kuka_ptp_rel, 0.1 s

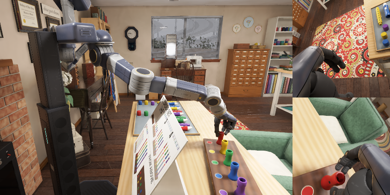R joints 88 72 -88 35 106 -49 -48, 385 -729 82, 0 1 -100, 96 -28 0, 33, tips 15 21 125, 24 68 126, 6 69 126, -10 42 57, -22 41 52. L joints 64 71 -52 115 73 -97 17, 442 249 332, 0 0 -100, -94 34 0, 50, tips 15 -15 124, 24 -79 125, 6 -79 125, -10 -40 66, -22 -39 59. Torso joints 677. Base. Camera -427 -1000 496, 69 66 -29, 69 -73 -1

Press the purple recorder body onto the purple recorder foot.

R: PTP_REL {A1 0.43, A2 1.22, A3 -0.55, A4 1.55, A5 -0.91, A6 -0.53, A7 2.67}
R: GRIP(53.6)
R: SET_thumb({thumb_x -0.2, thumb_y 1.2, thumb_z 0.0})
R: SET_ring({ring_x 0.1, ring_y 1.3, ring_z 1.8})
R: SET_little({little_x 1.0, little_y -1.7, little_z 3.9})
L: GRIP(49.9)
